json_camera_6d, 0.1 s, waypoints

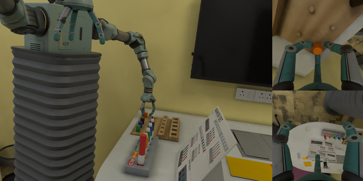R -192 -171 777, -9 97 21, 52 -14 84, 142, tips 0 -82 147, 71 41 147, -71 41 147. L 67 158 1636, -9 97 21, -58 12 -81, 41, tips 0 29 146, 24 -14 146, -25 -14 146. Base. Camera 534, 9 -97 -21
{"right": {"position": [-0.192, -0.171, 0.777], "rotation": [-0.848, -0.189, 0.496, 0.522, -0.136, 0.842], "gripper": 0.142, "thumb": [0.000, -0.082, 0.147], "index": [0.071, 0.041, 0.147], "middle": [-0.071, 0.041, 0.147]}, "left": {"position": [0.067, 0.158, 1.636], "rotation": [0.810, 0.194, -0.553, -0.580, 0.124, -0.805], "gripper": 0.041, "thumb": [0.000, 0.029, 0.146], "index": [0.024, -0.014, 0.146], "middle": [-0.025, -0.014, 0.146]}, "base": [0.000, 0.000, 0.000]}

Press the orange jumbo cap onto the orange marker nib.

{"right": {"position": [-0.191, -0.171, 0.777], "rotation": [-0.848, -0.188, 0.496, 0.523, -0.137, 0.842], "gripper": 0.142, "thumb": [0.000, -0.082, 0.147], "index": [0.071, 0.041, 0.147], "middle": [-0.071, 0.041, 0.147]}, "left": {"position": [0.068, 0.157, 1.636], "rotation": [0.805, 0.194, -0.561, -0.587, 0.117, -0.801], "gripper": 0.032, "thumb": [0.000, 0.025, 0.146], "index": [0.020, -0.012, 0.146], "middle": [-0.021, -0.012, 0.146]}, "base": [0.000, 0.000, -0.001]}
